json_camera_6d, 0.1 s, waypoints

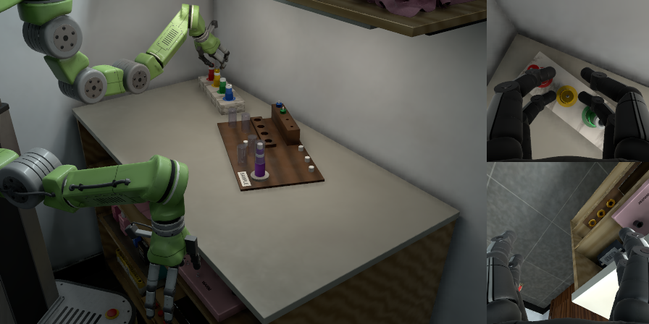R -136 249 988, 1 86 51, 28 -49 83, 126, tips 18 -74 147, 18 74 147, -18 74 147, -18 -74 147. L -94 -380 1875, 35 43 83, 83 27 -49, 31, tips 18 23 147, 18 -23 146, -18 -24 147, -18 23 146. Base. Camera 1556, -1 -86 -51
{"right": {"position": [-0.136, 0.249, 0.988], "rotation": [-0.960, -0.136, 0.245, 0.280, -0.489, 0.826], "gripper": 0.126, "thumb": [0.018, -0.074, 0.147], "index": [0.018, 0.074, 0.147], "middle": [-0.018, 0.074, 0.147], "ring": [-0.018, -0.074, 0.147]}, "left": {"position": [-0.094, -0.380, 1.875], "rotation": [0.437, -0.860, 0.263, 0.830, 0.274, -0.485], "gripper": 0.031, "thumb": [0.018, 0.023, 0.147], "index": [0.018, -0.023, 0.146], "middle": [-0.018, -0.024, 0.147], "ring": [-0.018, 0.023, 0.146]}, "base": [0.000, 0.000, 0.000]}

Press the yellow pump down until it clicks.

{"right": {"position": [-0.137, 0.249, 0.988], "rotation": [-0.960, -0.135, 0.245, 0.280, -0.490, 0.825], "gripper": 0.126, "thumb": [0.018, -0.074, 0.147], "index": [0.018, 0.074, 0.147], "middle": [-0.018, 0.074, 0.147], "ring": [-0.018, -0.074, 0.147]}, "left": {"position": [-0.094, -0.383, 1.871], "rotation": [0.436, -0.860, 0.264, 0.834, 0.276, -0.478], "gripper": 0.031, "thumb": [0.018, 0.023, 0.147], "index": [0.018, -0.023, 0.147], "middle": [-0.018, -0.024, 0.146], "ring": [-0.018, 0.022, 0.146]}, "base": [0.000, 0.000, -0.001]}
